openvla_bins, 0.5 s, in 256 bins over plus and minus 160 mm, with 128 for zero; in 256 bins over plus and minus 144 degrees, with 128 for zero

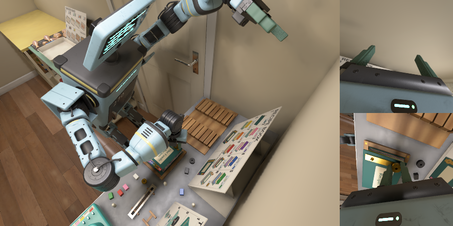R 31 161 839, 12 63 77, 97 8 -21, 22. L 256 -198 415, 49 82 -31, -69 14 -71, 110. Base. Camera 811, -12 -63 -77

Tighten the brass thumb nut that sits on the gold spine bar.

128 128 128 134 161 169 1 128 128 128 128 128 128 255 128 128 128
